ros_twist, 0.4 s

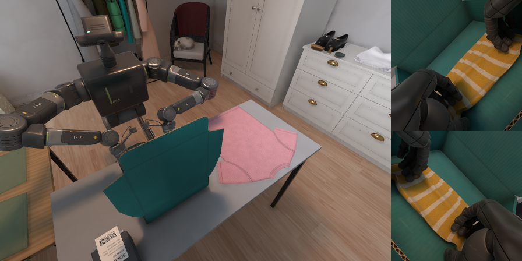R 477 -96 24, 2 6 -100, 96 29 4, 28, tips 15 25 124, 21 69 125, 4 68 125, -13 68 122, -28 70 110. L 478 58 25, 2 -7 -100, -96 29 -4, 28, tips 15 -25 124, 21 -69 125, 4 -68 125, -13 -67 122, -28 -68 109. Base. Camera 1018 -145 782, -59 39 -71, 56 83 -1

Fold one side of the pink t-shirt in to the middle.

right_twist: {linear: {x: -0.007, y: 0.000, z: 0.003}, angular: {x: 0.00, y: 0.00, z: 0.00}}
right_gripper: {position: 0.029}
right_thumb: {thumb_x: 0.000, thumb_y: 0.000, thumb_z: 0.000}
right_index: {index_x: 0.000, index_y: 0.000, index_z: 0.000}
right_middle: {middle_x: 0.000, middle_y: 0.000, middle_z: 0.000}
right_ring: {ring_x: 0.000, ring_y: 0.000, ring_z: 0.000}
right_little: {little_x: 0.000, little_y: 0.000, little_z: 0.000}
left_twist: {linear: {x: -0.007, y: 0.000, z: 0.001}, angular: {x: 0.02, y: -0.01, z: -0.02}}
left_gripper: {position: 0.029}
left_thumb: {thumb_x: 0.000, thumb_y: 0.000, thumb_z: 0.000}
left_index: {index_x: 0.000, index_y: 0.000, index_z: 0.000}
left_middle: {middle_x: 0.000, middle_y: 0.000, middle_z: 0.000}
left_ring: {ring_x: 0.000, ring_y: 0.000, ring_z: 0.000}
left_little: {little_x: 0.000, little_y: 0.000, little_z: 0.000}
cmd_vel: {linear: {x: 0.000, y: 0.000}, angular: {z: 0.000}}
